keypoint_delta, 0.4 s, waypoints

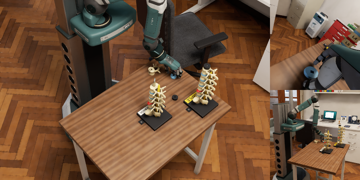R 209 1405 1236, 14 99 7, 84 -8 -53, 34, tips 15 13 124, 15 80 126, 7 43 75. Base. Camera 2183, 0 78 63, 100 0 0

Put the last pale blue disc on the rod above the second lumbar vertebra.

R452522478612458556569462527t500502500i500498500m500500500 B500500500
